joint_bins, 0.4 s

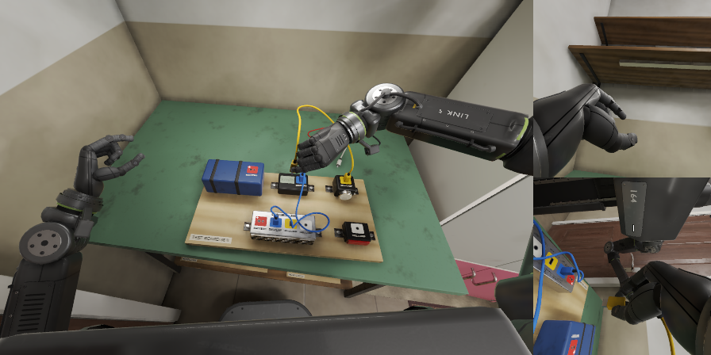R joints 90 58 -97 109 -24 62 47, 408 -85 193, 18 72 -67, -84 47 26, 3, tips 10 29 105, 15 51 106, 5 38 53, -8 36 47, -18 35 43. L joints -23 28 23 135 107 -17 -22, 431 255 239, 68 -71 -16, -53 -34 -78, 15, tips 13 -20 105, 13 -59 105, 6 -37 62, -8 -34 55, -18 -33 50. Torso joints 670. Base. Head -3 53. Camera 126 -4 531, 60 -3 -80, -5 -100 0

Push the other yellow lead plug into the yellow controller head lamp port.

127 123 124 141 98 145 105 0 128 128 128 128 128 128 128 128 128 128 128 128 128 128 128 128 128 128 128 128 128 128 46 128 128 128 128 128 128 128 128 128 128 128 128 128 128 128 128 128 128 128 128 128
